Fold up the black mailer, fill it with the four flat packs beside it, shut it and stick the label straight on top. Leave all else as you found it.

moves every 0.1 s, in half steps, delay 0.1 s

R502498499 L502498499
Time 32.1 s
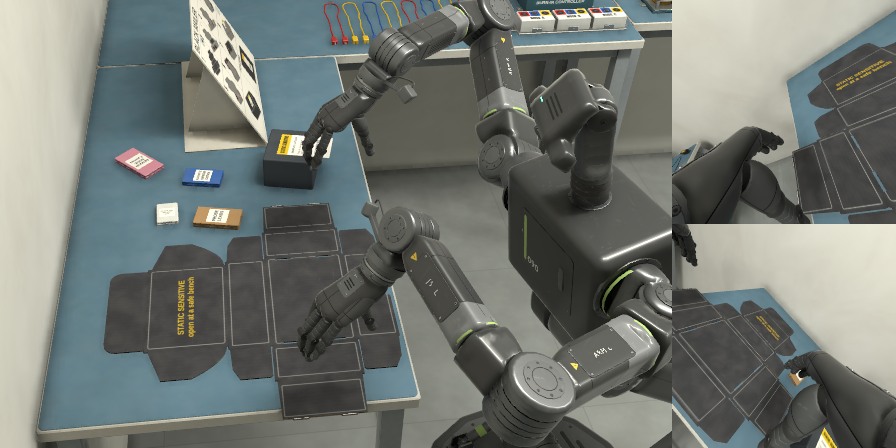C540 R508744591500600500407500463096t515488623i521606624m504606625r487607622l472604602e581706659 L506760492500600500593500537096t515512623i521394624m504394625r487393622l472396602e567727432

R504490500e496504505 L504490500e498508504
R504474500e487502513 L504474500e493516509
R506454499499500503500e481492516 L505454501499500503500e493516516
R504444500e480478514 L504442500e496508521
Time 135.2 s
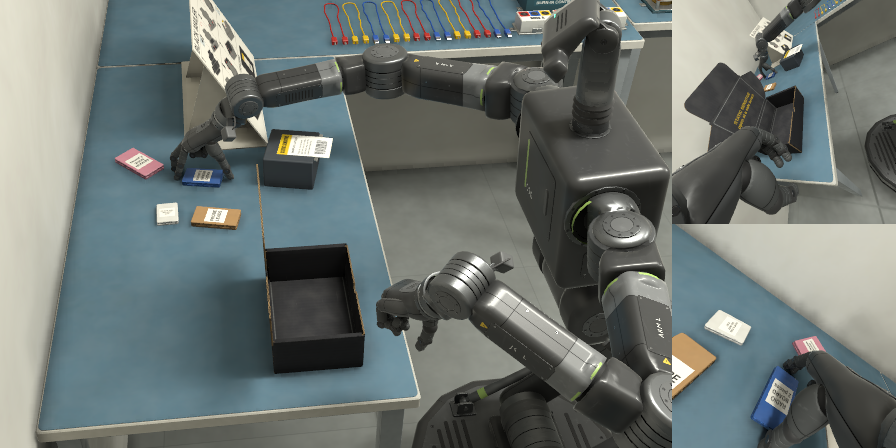C540 R433791639503600501400503507096t515489623i524605625m506606626r490540566l479540559e532735657 L534753485501600500560500420030t515476624i524430625m506431625r490460566l478460559e608727424

hold
Rt500507501i500497501m500497500
Rt500509501i500495501m500495500
Rm500495500
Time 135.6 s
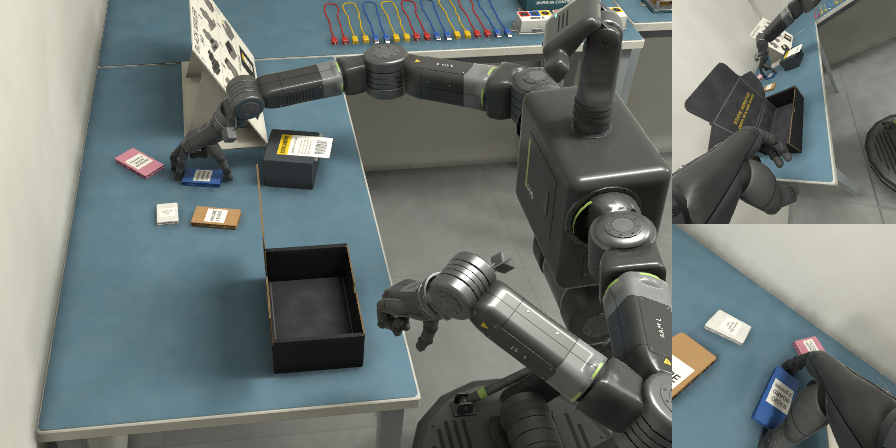C540 R433791639502600501400501507096t515492624i524604625m506605625r490540566l479540559e532735657 L534753485500600500560500420030t515476624i524430625m506431625r490460566l478460559e608727424

Rt500506500i500496500m500494501
Rt500505500i500496500m500493501 L503496501
Rt500505500i500496500
Rt500506500i500496500
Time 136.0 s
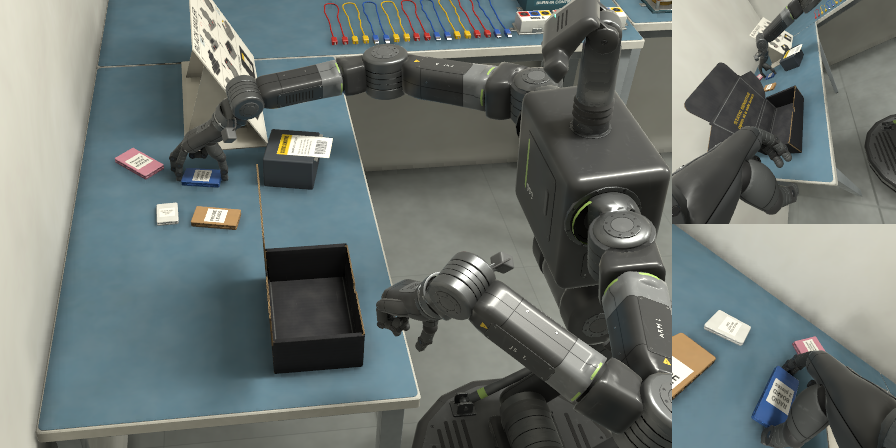C540 R433791639501600501400501507087t515500624i524598626m506604625r490540566l479540559e532735657 L534753485501600500560500420030t515476624i524430625m506431625r490460566l478460559e608727424

Rt500502500i500501500
hold
hold
Rt500504500i500498500m500498500
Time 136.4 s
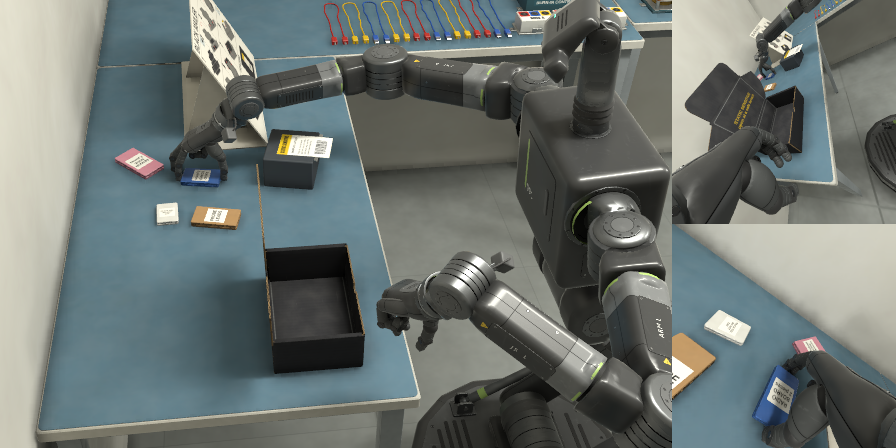C540 R433791639501600501400501507085t515501624i524599625m506604625r490540566l479540559e532735657 L534752485500600500560500420030t515476624i524430625m506431625r490460566l478460559e608727424

Rt500509501i500495501m500495501r500500499l500500499
Rt500515500i499493501m500492501r500500497l500500497
Rt500517500i499491502m500489502l501500497
Rt501514500i499490502r500500497
Rt502514500i499487502m500489501r500500497l501501498
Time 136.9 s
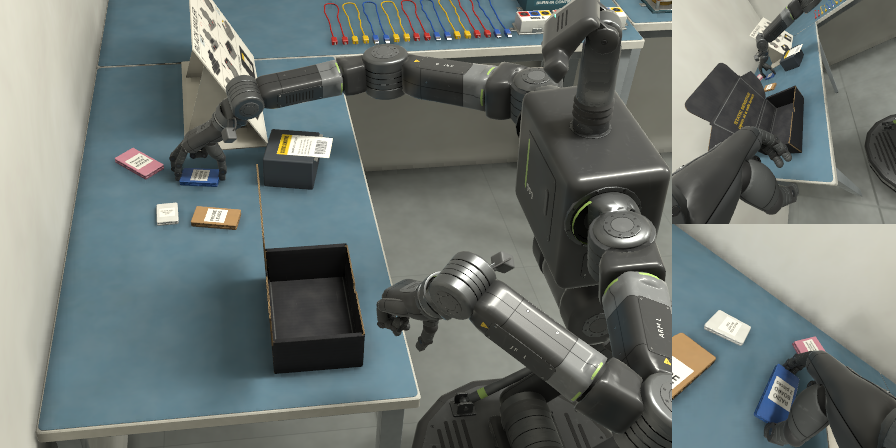C540 R433791639501600501400501507081t514506624i524600625m506603625r490540564l479540557e532735657 L534752485500600500560500420030t515476624i524430625m506431625r490460566l478460559e608727424

Ri499486502l500500498
Rr500500497l500500498
Rt502515499m500492500r500500497l500500498
hold
R505488501m500493501r500501497l500501498
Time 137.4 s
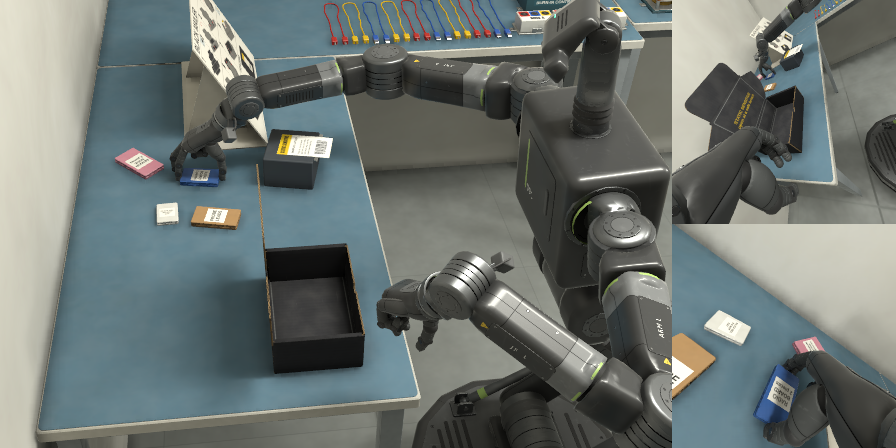C540 R433791639501600501400501507080t515505625i524599625m506601625r490540560l479540554e532735657 L534752485500600500560500420030t515476624i524430625m506431625r490460566l478460559e608727424

R503462501
R503426501
R506396499r499501499l500501499e499448505
R521388497500496500500
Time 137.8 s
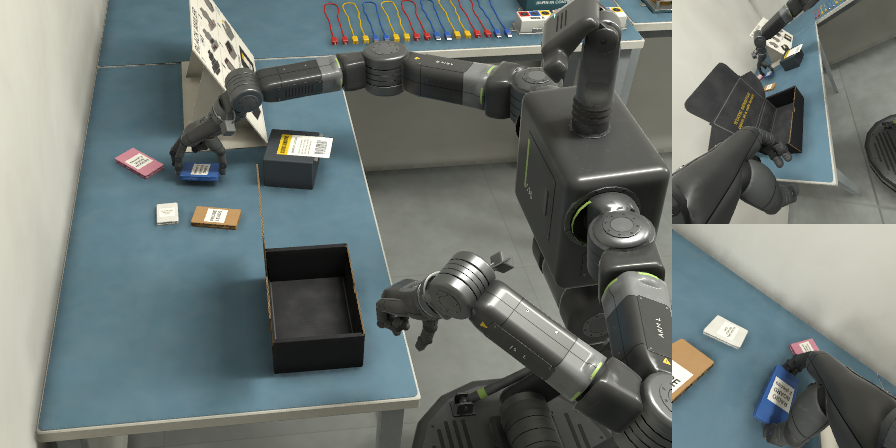C540 R433787639502600501400502507079t515505624i524599625m506599625r491541557l479541552e532733658 L534752485501600500560500420030t515476624i524430625m506431625r490460566l478460559e608727424

R544398495499486498500
R571428491499474498500t501517500m500495500r500502499
R595458484499466498500 L501498502
R600480473499462498500
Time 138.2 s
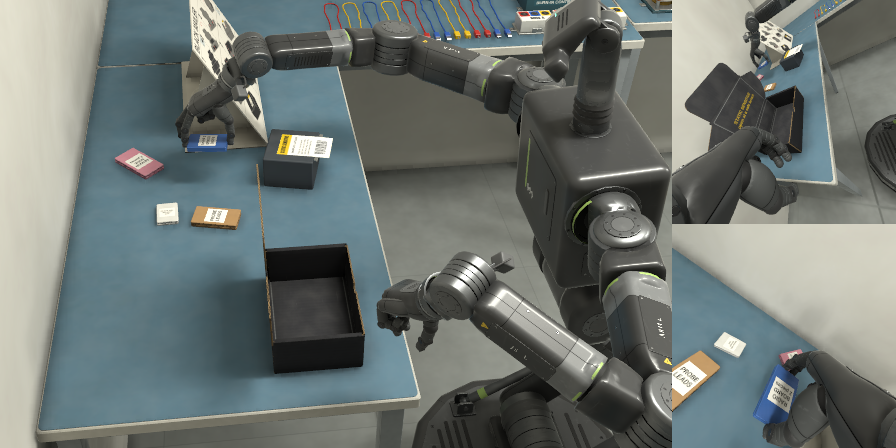C540 R440765638503600501400503499079t515505624i524599625m506599625r490542556l478542551e537724665 L534753485500600500560500420030t515476624i524430625m506431625r490460566l478460559e608727424

R590490463499460498500
R572492453497458499500e534496534
R561494446497458499500e522498522
R558492440497458499500
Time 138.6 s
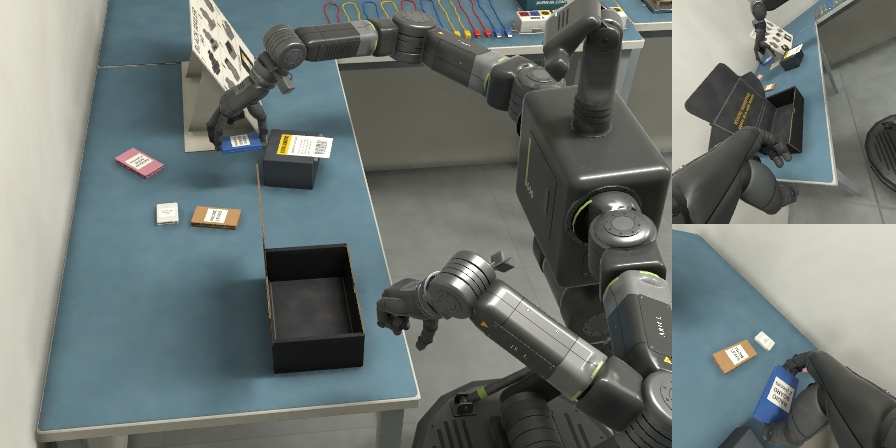C540 R458763631502600502404503472079t515505624i524598625m506599625r490543556l478542551e547725676 L534752485500600500560500420030t515476624i524430625m506431625r490460566l478460559e608727424

R556492437499458498500
R555490435499458498500
R556492434499458498500
R556492434497458499500
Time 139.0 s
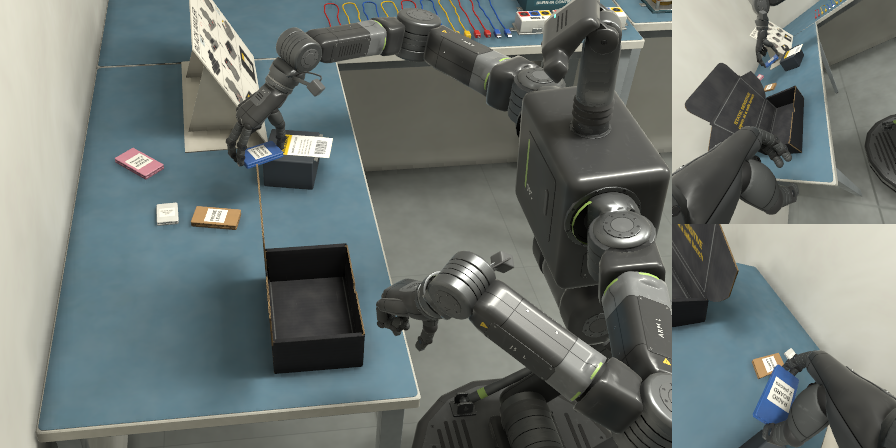C540 R468761619502600502416503446079t515505625i524598625m506599625r490543556l478542551e549725678 L534752485500600500560500420030t515476624i524430625m506431625r490460566l478460559e608727424

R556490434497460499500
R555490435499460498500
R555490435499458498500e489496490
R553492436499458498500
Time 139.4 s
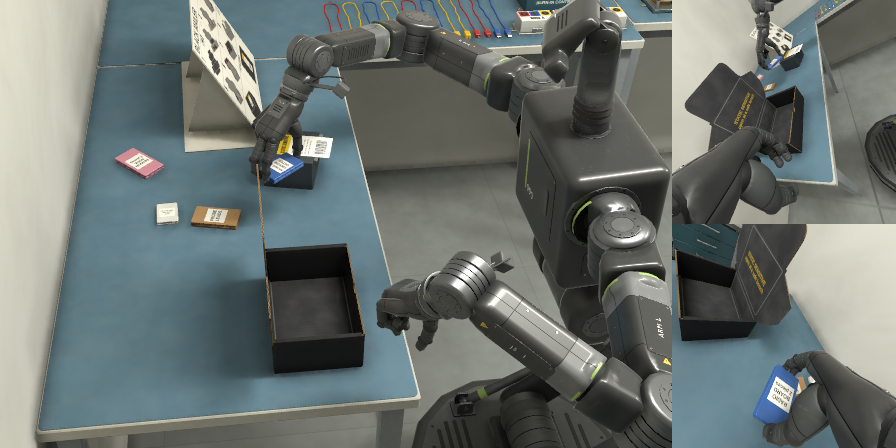C540 R479760606502600501434502425079t515505625i524598625m506599625r490543556l478542551e548726677 L534752485500600500560500420030t515476624i524430625m506431625r490460566l478460559e608727424

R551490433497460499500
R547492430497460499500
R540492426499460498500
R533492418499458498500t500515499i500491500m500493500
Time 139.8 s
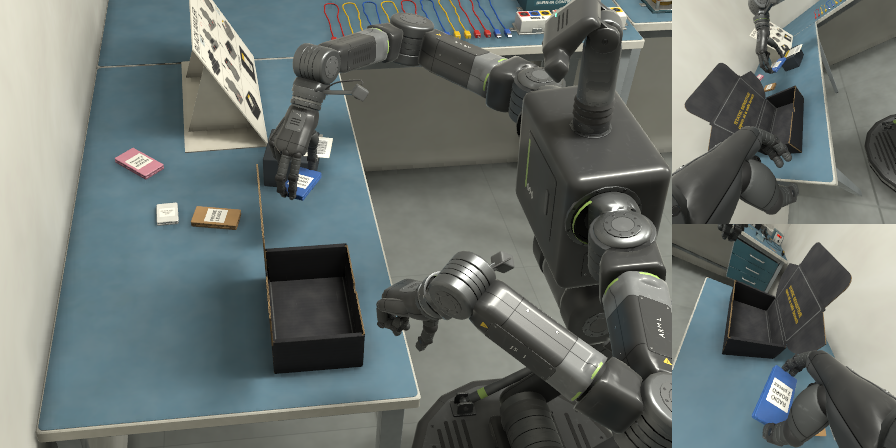C540 R489758592502600501458502409074t516508625i524596626m506598625r490543556l478542551e544726673 L534752485500600500560500420030t515476624i524430625m506431625r490460566l478460559e608727424

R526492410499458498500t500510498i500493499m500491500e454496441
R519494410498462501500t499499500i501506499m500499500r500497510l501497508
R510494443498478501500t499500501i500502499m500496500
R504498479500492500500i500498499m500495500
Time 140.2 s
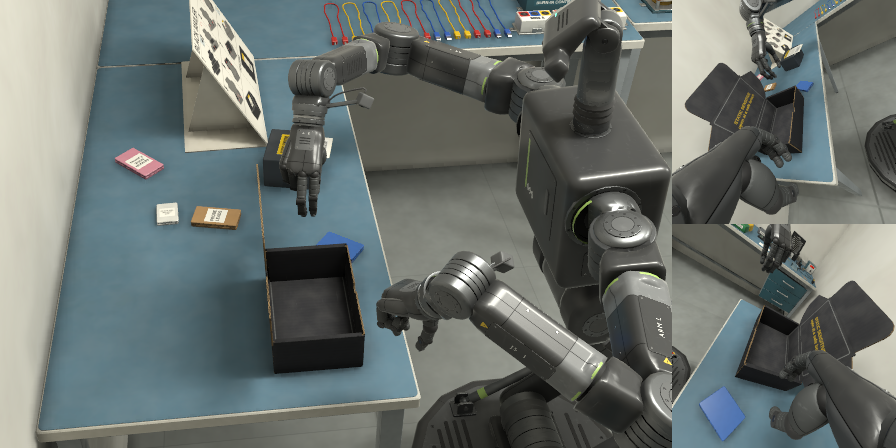C540 R494757577503600501482502402047t516525623i523584626m506589625r490543556l478542551e535725662 L534752485500600500560500420030t515476624i524430625m506431625r490460566l478460559e608727424

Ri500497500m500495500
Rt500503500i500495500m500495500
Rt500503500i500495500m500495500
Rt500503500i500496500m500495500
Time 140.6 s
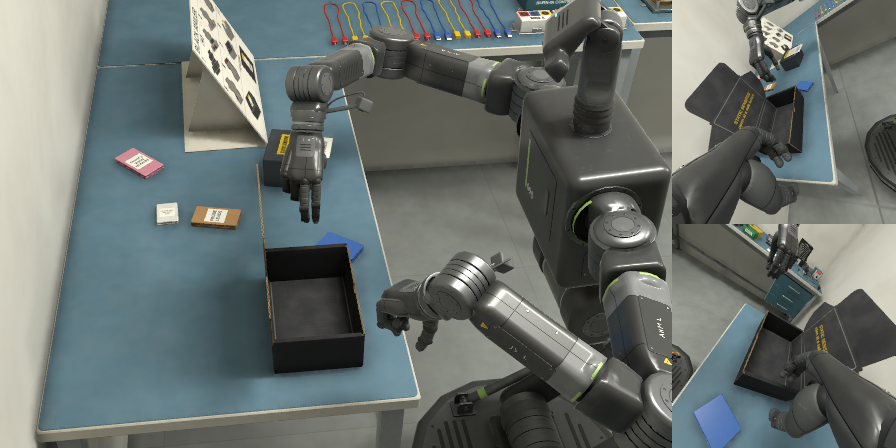C540 R495757572502600502489502401047t515523625i523585626m506585626r490540566l479539559e533725660 L534753485500600500560500420030t515476624i524430625m506431625r490460566l478460559e608727424

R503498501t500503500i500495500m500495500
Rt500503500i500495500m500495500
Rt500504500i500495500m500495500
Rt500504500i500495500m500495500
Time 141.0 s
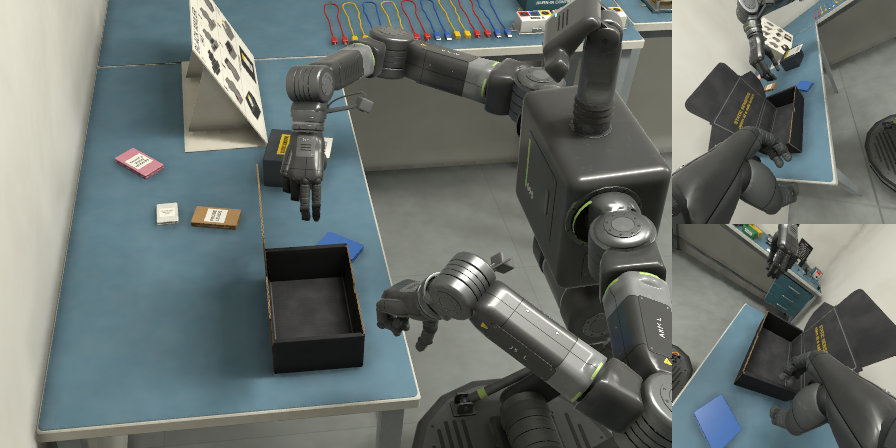C540 R495757572502600502489502401038t515526625i523579626m506579626r490540566l479539559e533725660 L534753485500600500560500420030t515476624i524430625m506431625r490460566l478460559e608727424

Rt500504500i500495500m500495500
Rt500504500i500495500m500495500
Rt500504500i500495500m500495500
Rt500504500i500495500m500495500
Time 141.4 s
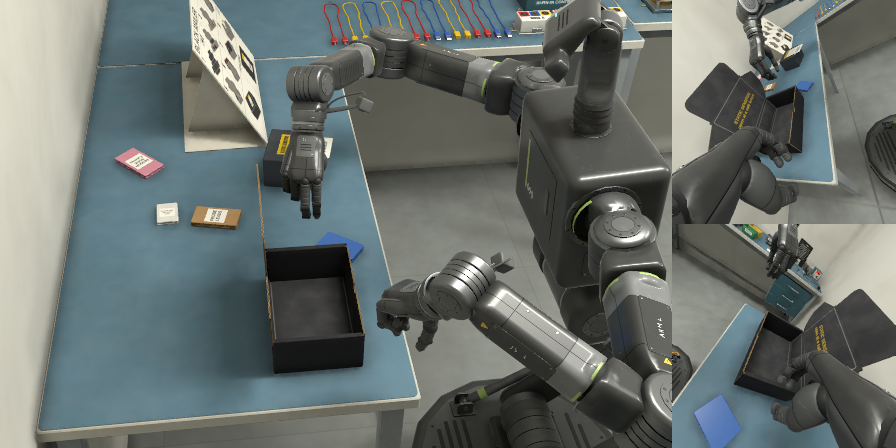C540 R495757572502600502489502401026t515531625i523572625m506572626r490540566l479539559e533725660 L534753485500600500560500420030t515476624i524430625m506431625r490460566l478460559e608727424

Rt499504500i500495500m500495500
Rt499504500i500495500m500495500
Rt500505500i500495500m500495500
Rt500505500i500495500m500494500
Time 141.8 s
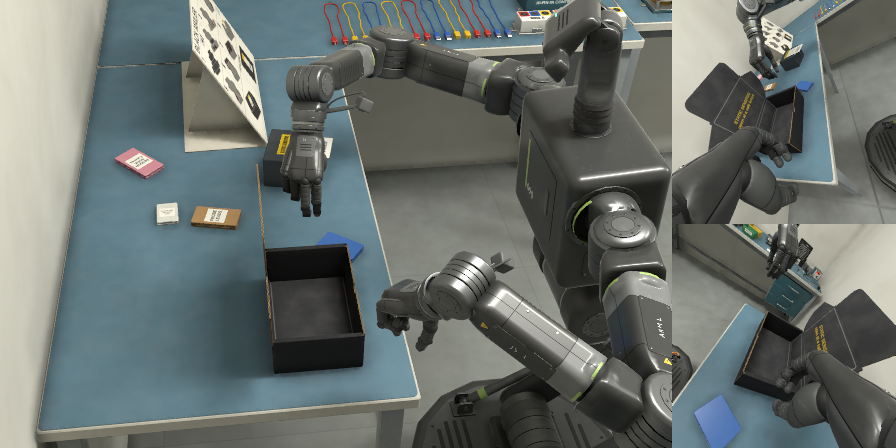C540 R495757572502600502489502401015t515536625i523566626m506566626r490540566l479539559e533725660 L534753485500600500560500420030t515476624i524430625m506431625r490460566l478460559e608727424

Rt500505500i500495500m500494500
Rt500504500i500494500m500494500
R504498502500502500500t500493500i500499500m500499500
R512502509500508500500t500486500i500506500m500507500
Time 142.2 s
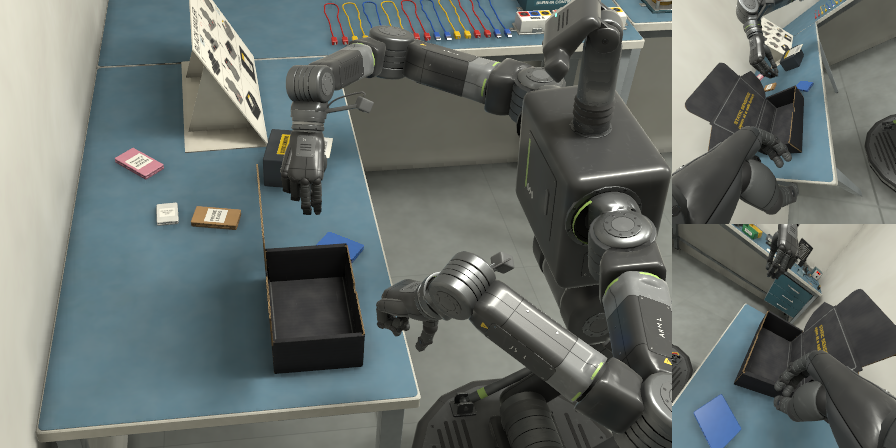C540 R495757572502600502489502401004t515541625i523561626m506560626r490540566l479539559e533725660 L534753485500600500560500420030t515476624i524430625m506431625r490460566l478460559e608727424

R522506517498518501500t500481500i500513500m500513500
R529512525499526503500t500480500i500517500m500517500
R534516526499532503500t500481500i500518500m500518500
R534520526501536502500t500481500i500518500m500518500
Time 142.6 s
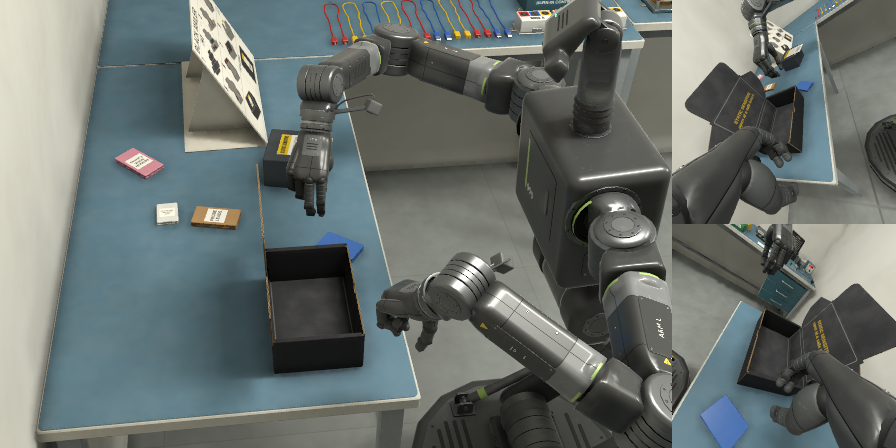C540 R498758574502600501478501402031t515524625i523570626m506570626r490540566l479539559e536726665 L534753485501600500560500420030t515476624i524430625m506431625r490460566l478460559e608727424

R533524525500536500500t500487499
R529532522498532501500
R528540520499526503500
R525552518t500499500
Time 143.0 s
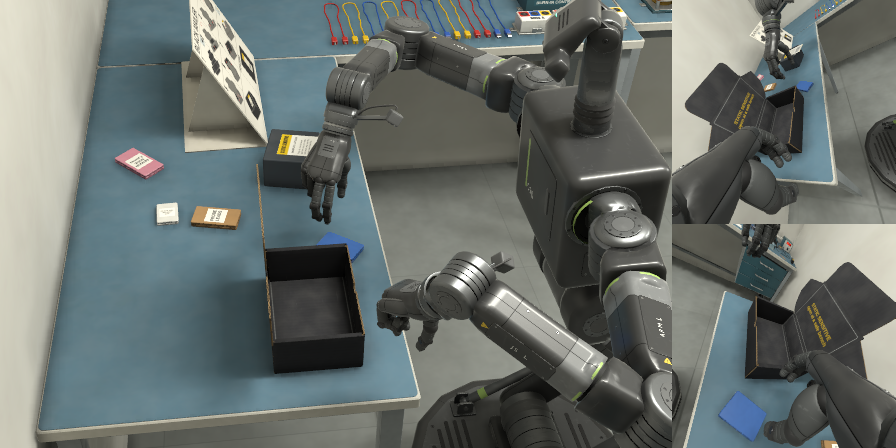C540 R504764579501600501456501410067t515506624i523588626m506588626r490540566l479539559e543727672 L534752485500600500560500420030t515476624i524430625m506431625r490460566l478460559e608727424

R518558515500504500500
R511552510e513516513
R505540504e506508506
R501520502
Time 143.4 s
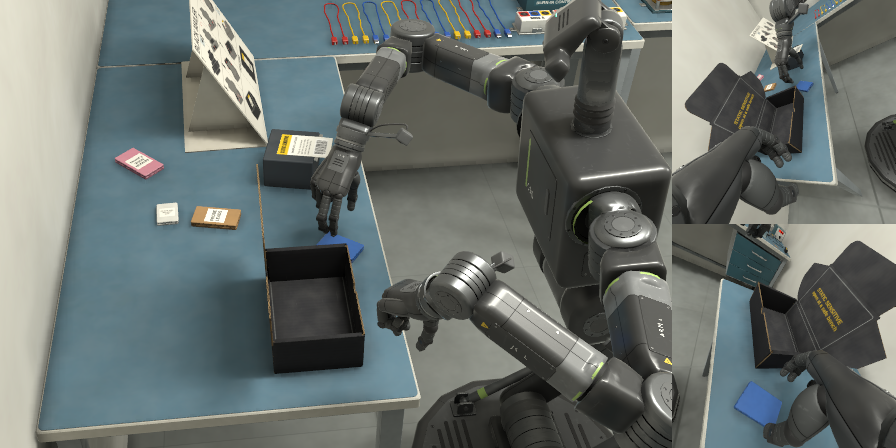C540 R508774582500600501450501413068t515505624i523588626m506588626r490540566l479539559e547730676 L534752485500600500560500420030t515476624i524430625m506431625r490460566l478460559e608727424

hold
hold
hold
R503518501500502500500
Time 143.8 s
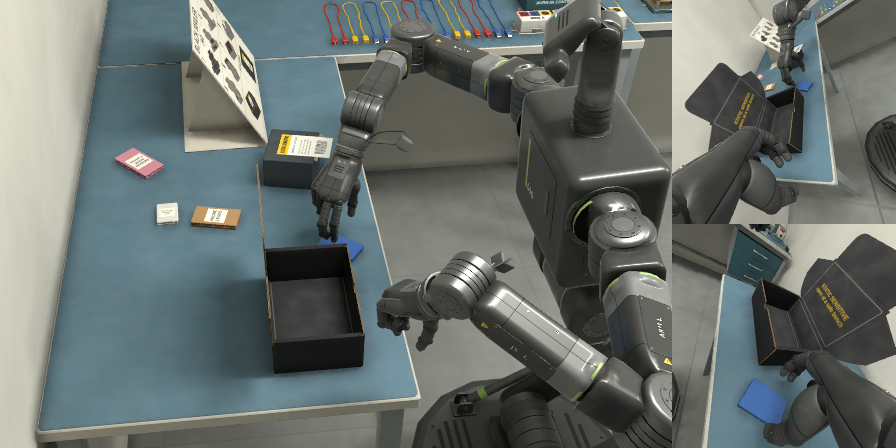C540 R508777582500600501450501413068t515505624i523588626m506588626r490540566l479539559e547731676 L534752485500600500560500420030t515476624i524430625m506431625r490460566l478460559e608727424

R503536501500504500500
R503552501
R501552502
R501546502
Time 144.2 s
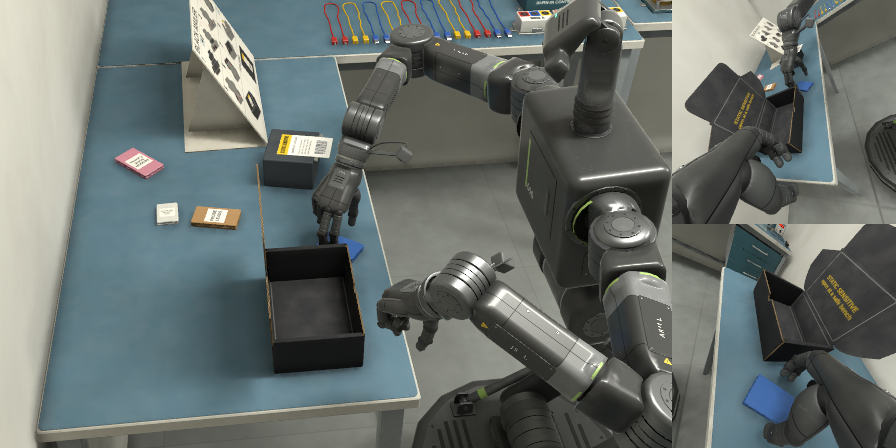C540 R508785582501600501449501414068t515505624i523588626m506588626r490540566l479539559e547733676 L534752485500600500560500420030t515476624i524430625m506431625r490460566l478460559e608727424

R503534501
R503518501
hold
hold
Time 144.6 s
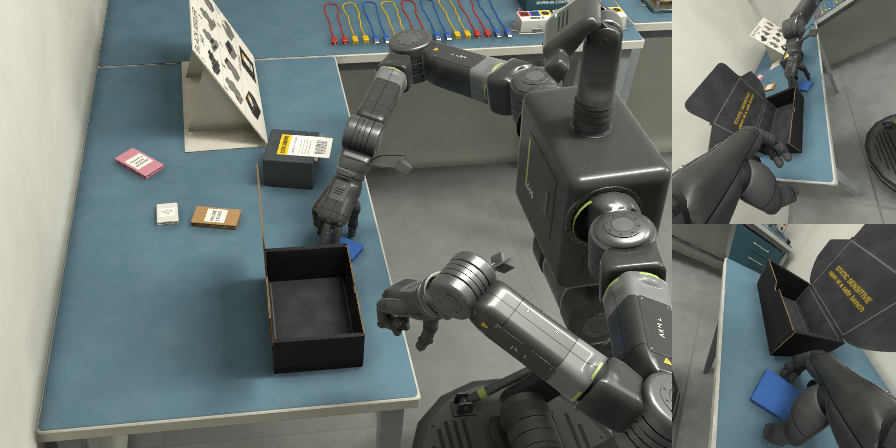C540 R508791582500600501449501414068t515505624i523588626m506588626r490540566l479539559e547737676 L534752485500600500560500420030t515476624i524430625m506431625r490460566l478460559e608727424

Rt500503500i500499500m500497500
Rt500505500i500496500m500495500
Rt500505500
Rt500505500i500496500m500495500
Rt500504500i500496500m500495500
Rt500504500i500496500m500495500
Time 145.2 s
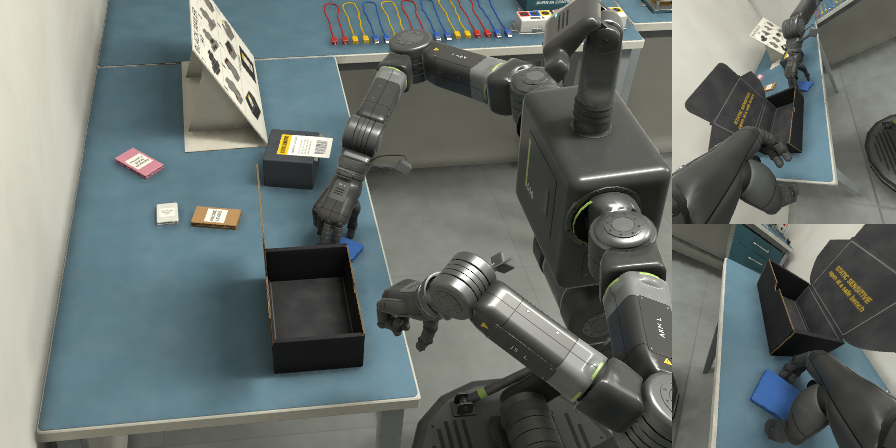C540 R508791582500600501449501414058t515511624i523584626m506584626r490540566l479539559e547737676 L534752485500600500560500420030t515476624i524430625m506431625r490460566l478460559e608727424

Rt500504500i500496500m500495500
Rt500504500i500496500m500495500
Rt500504500i500495500m500495500
Rt500499500i500495500m500494500
Rt500501500i500499500m500499500
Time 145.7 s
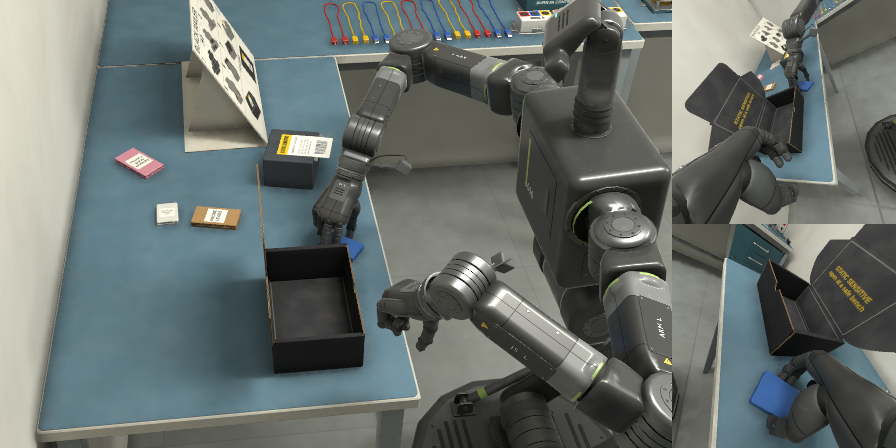C540 R508791582500600501449501414050t515515625i523579626m506580626r490540566l479539559e547737676 L534752485500600500560500420030t515476624i524430625m506431625r490460566l478460559e608727424

Rt500507499i500498499m500497499r500500499
Rt501514498i500496499m500496498r500500497l500500498
Rt501516498i499494499m500494498l501500497
Ri499493499r500500497
Ri499492499m500492499r500500497l501501497
Rt501514498r500500497
Rr500500497l500500498
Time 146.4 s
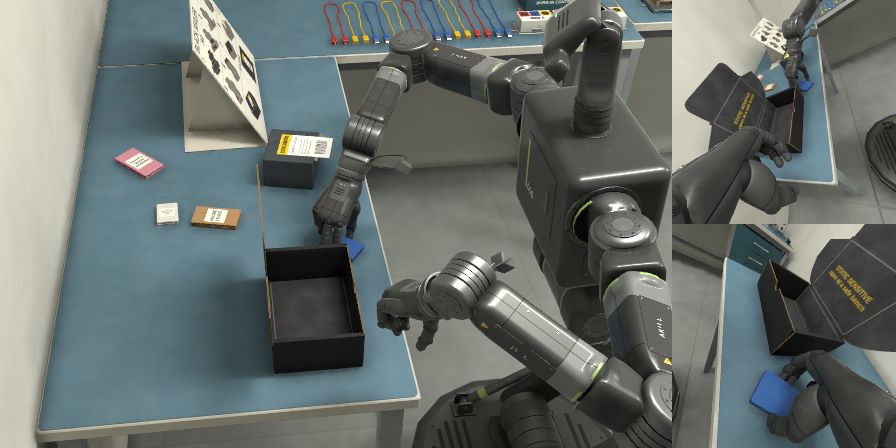C540 R508791582500600501449501414047t515516624i523578625m506579625r490540563l479539556e547737676 L534752485500600500560500420030t515476624i524430625m506431625r490460566l478460559e608727424

Rr500500497l500500498
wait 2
Rr500501498l500501498
R498500501
hold
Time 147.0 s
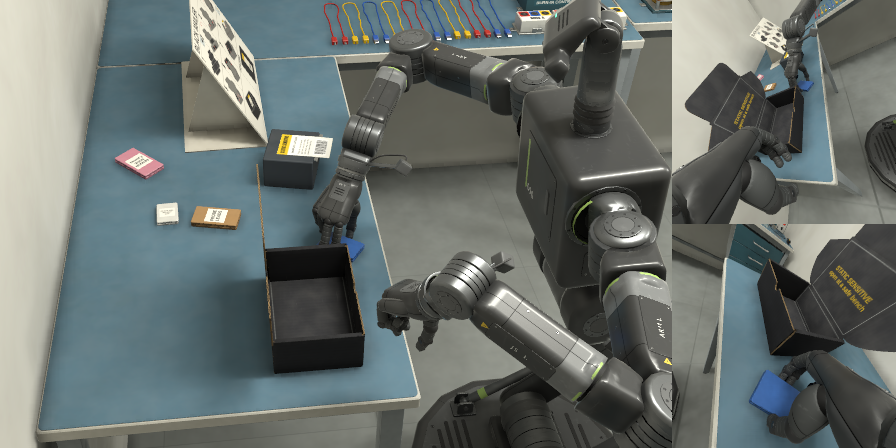C540 R508791582500600501449501414047t515516624i523578625m506578625r490540558l479540553e547737676 L534752485500600500560500420030t515476624i524430625m506431625r490460566l478460559e608727424

Rr499501499l500501499
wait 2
R501476502r500502499l500501500
R501448502
R499416498
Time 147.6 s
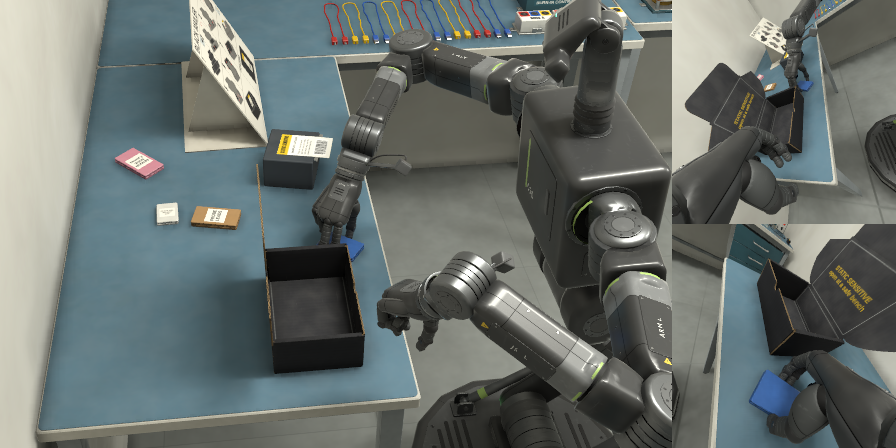C540 R508791582500600501449501414047t515516624i523578625m506578625r490541556l478541551e547736676 L534752485500600500560500420030t515476624i524430625m506431625r490460566l478460559e608727424

R497402495
R492402486500496500500e482456485
R485414479500492500500
R481434472500480500500
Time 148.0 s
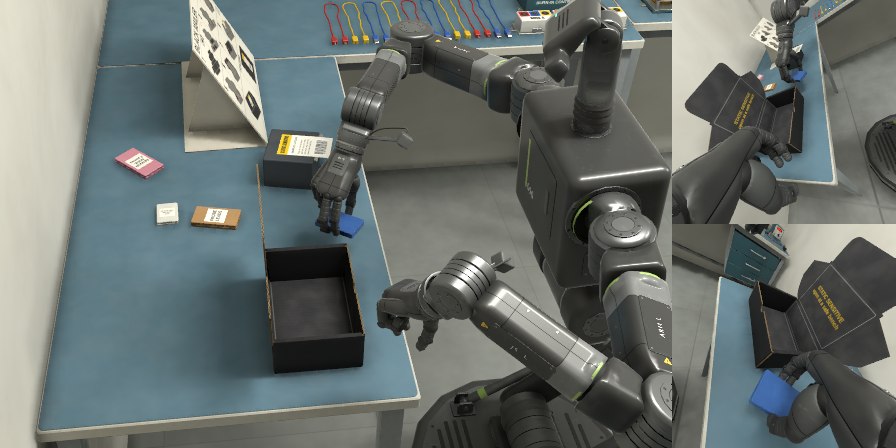C540 R507772581500600501449501414047t515516624i523578625m506578625r490543556l478542551e546730675 L534752485500600500560500420030t515476624i524430625m506431625r490460566l478460559e608727424

R481454472500470500500
R480468470498464501500
R477472469498464501500
R474476464500464500500
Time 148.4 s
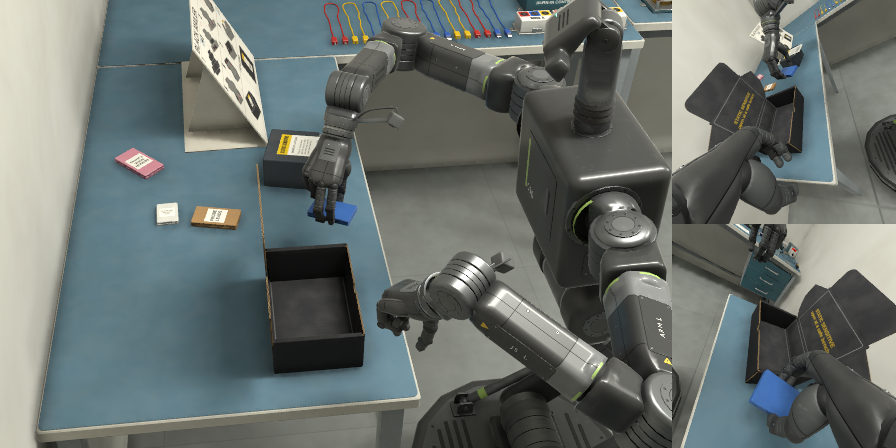C540 R503762575500600500466500406047t515516624i523578625m506578625r490543556l478542551e540726669 L534753485500600500560500420030t515476624i524430625m506431625r490460566l478460559e608727424

R475478461500464500500
R476482463498466501500
R480484470498472501500
R485488479498480501500
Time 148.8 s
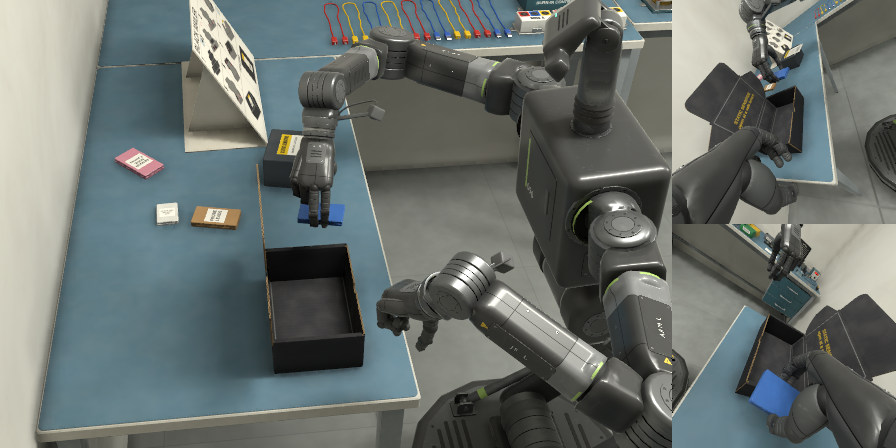C540 R498758567500600500490500401047t515516624i523578625m506578625r490543556l478542551e533726659 L534753485500600500560500420030t515476624i524430625m506431625r490460566l478460559e608727424

R491490484500486500500
R496494493500492500500
hold
hold
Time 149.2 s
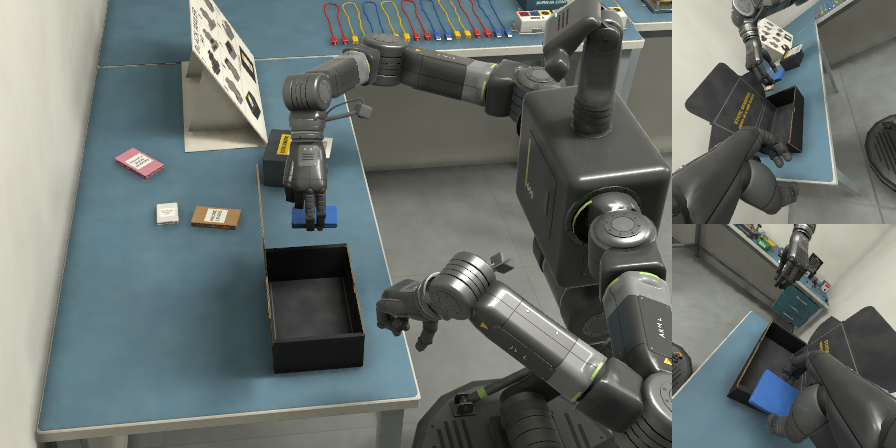C540 R496756564500600500500500400047t515516624i523578625m506578625r490543556l478542551e530726653 L534753485500600500560500420030t515476624i524430625m506431625r490460566l478460559e608727424

hold
hold
hold
R502498503
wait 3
R502506483500498500500e494496485
R497516460e485500467
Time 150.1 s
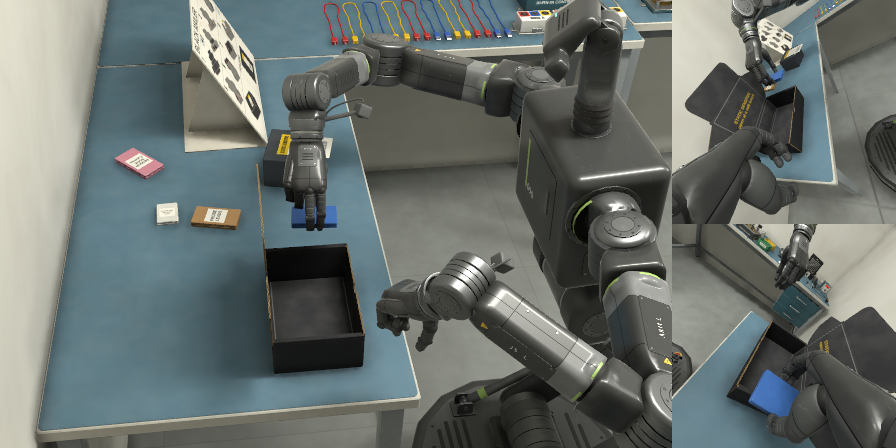C540 R496756564500600500501500400047t515516624i523578625m506578625r490543556l478542551e530726653 L534753485500600500560500420030t515476624i524430625m506431625r490460566l478460559e608727424

R495528433500496500500e475506443
R493538421500496500500e474514432
R494548422e478520434
R495562436498498501500e484528445
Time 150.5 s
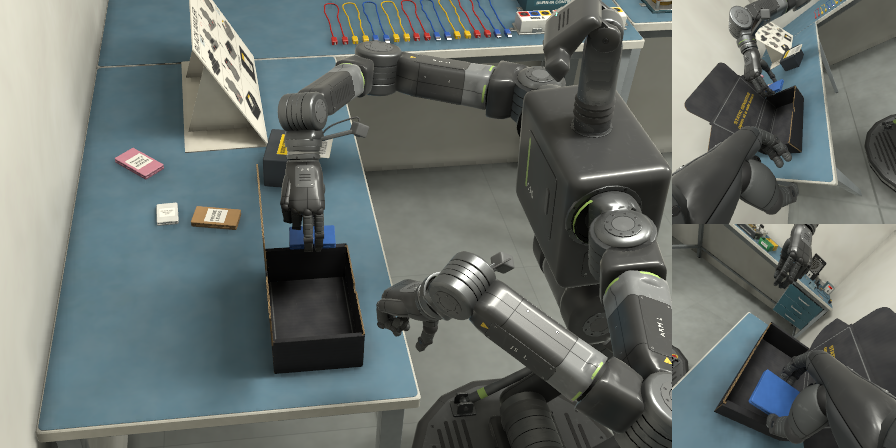C540 R494762552501600500503500400047t515516624i523578625m506578625r490543556l478542551e526727644 L534753485501600500560500420030t515476624i524430625m506431625r490460566l478460559e608727424

R497578460498498501500
R500586484
R502584499
R502572503
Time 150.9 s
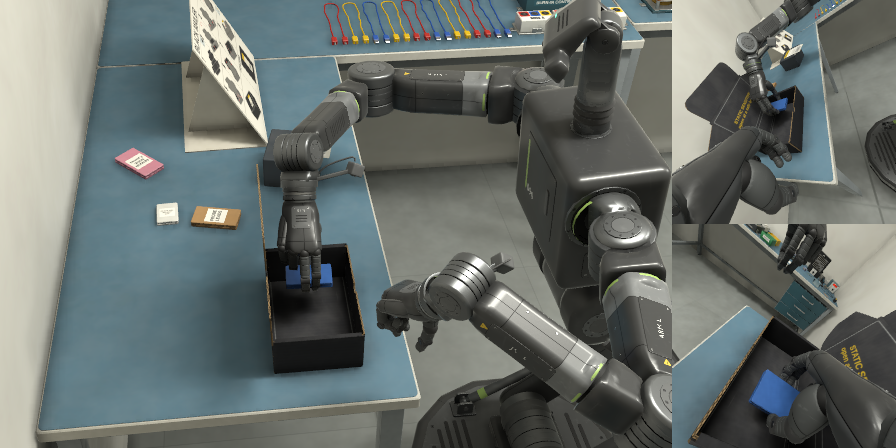C540 R493776542500600500505500400047t515516624i523578625m506578625r490543556l478542551e524734636 L534753485500600500560500420030t515476624i524430625m506431625r490460566l478460559e608727424

R501554502
R503538501t500511499i500494500m500494499
R501520502t500504500i500498500m500498500
R501508502t500499500i500501500m500501500
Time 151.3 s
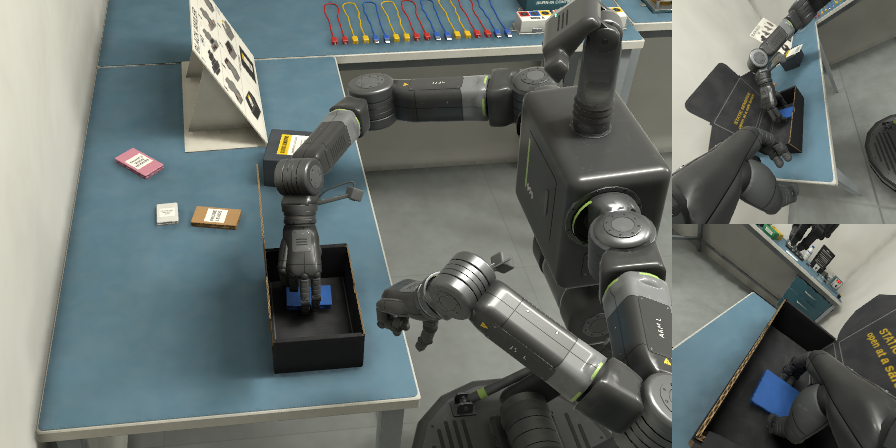C540 R493789542500600500504500400047t515516624i523578625m506578625r490543556l478542551e525741636 L534752485500600500560500420030t515476624i524430625m506431625r490460566l478460559e608727424

Rt500499500i500502500
Rt500498500i500502500m500502500
Rt500498500i500503500m500503500
Rt500495500i500504500m500505500r500499501l500499501
Rt500496500m500506500r500499502l500500503
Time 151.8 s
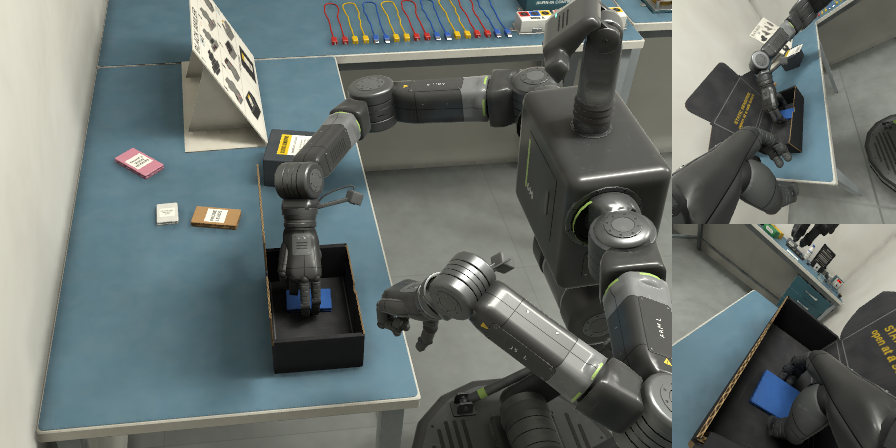C540 R493790542500600500504500400053t515513624i524581626m506580626r490543556l478542551e525742636 L534753485500600500560500420030t515476624i524430625m506431625r490460566l478460559e608727424

Rr500498506l500499504
Rm500502500r500499504l501498506
Rm500499500r500497504
Rr500498503l501499502
